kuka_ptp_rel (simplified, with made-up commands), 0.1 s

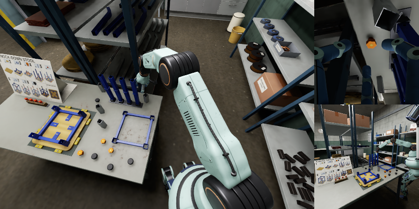R joints -12 54 63 10 45 -109, 644 184 118, 13 19 -97, -43 90 11, 59, tips 0 -37 146, 32 18 146, -33 19 147. Torso joints 267. Base. Camera 42 195 783, 54 -12 -84, -21 -98 0

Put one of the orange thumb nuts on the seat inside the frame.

PTP_REL {A1 -0.34, A2 2.14, A3 -2.29, A4 0.15, A5 -0.15, A6 0.72}
GRIP(59.1)
